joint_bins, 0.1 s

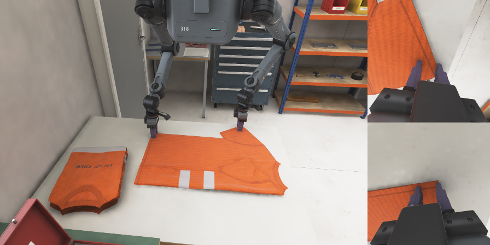R joints -44 -9 5 107 8 -62 71, 130 -244 14, 0 0 -100, -100 -4 0, 32. L joints -53 34 -28 109 7 -48 -50, -1 244 15, 0 0 -100, -100 -3 0, 32. Torso joints 617. Base. Camera 1178 82 869, -80 -12 -58, -14 99 0

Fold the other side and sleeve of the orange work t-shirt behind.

129 128 128 128 128 128 128 71 129 128 128 128 127 127 128 72 128 128 128 128
